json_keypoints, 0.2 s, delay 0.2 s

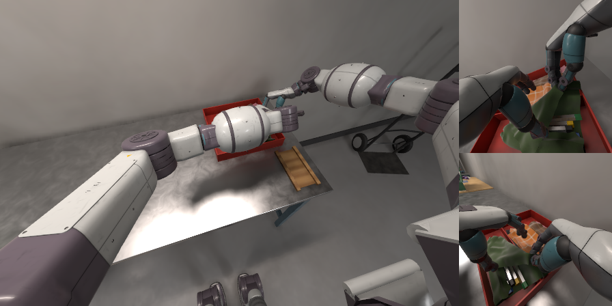R 739 -367 95, -32 40 -86, 78 63 0, 0, tips 22 54 151, 32 70 154, 6 67 153. L 694 -292 92, 24 1 -97, -91 -33 -23, 100, tips 21 2 154, 30 -118 155, 6 -118 155. Base. Head -14 54. Camera 164 -18 673, 56 -14 -81, -25 -97 0
{"right": {"points": [777.4, -415.0, 198.6, 731.6, -373.4, 95.3, 747.2, -360.8, 95.4], "thumb": [21.6, 53.7, 151.0], "index": [31.9, 69.5, 154.3], "middle": [6.4, 67.1, 153.2]}, "left": {"points": [664.9, -292.7, 208.7, 639.0, -311.5, 78.5, 748.4, -271.7, 105.9], "thumb": [20.9, 2.1, 153.5], "index": [30.1, -117.5, 154.7], "middle": [5.6, -118.3, 154.7]}, "base": [0.0, 0.0, 0.000], "head": [-0.250, 0.951]}

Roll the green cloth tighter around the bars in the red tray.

{"right": {"points": [777.6, -415.3, 198.8, 731.8, -373.6, 95.6, 747.4, -361.1, 95.6], "thumb": [24.9, 77.4, 139.9], "index": [29.5, 49.3, 145.3], "middle": [6.8, 58.7, 148.9]}, "left": {"points": [666.2, -294.6, 190.2, 640.4, -313.6, 60.0, 749.8, -273.7, 87.5], "thumb": [21.0, 2.0, 153.5], "index": [30.1, -117.7, 154.7], "middle": [5.6, -118.8, 154.7]}, "base": [0.0, 0.1, 0.000], "head": [-0.248, 0.951]}
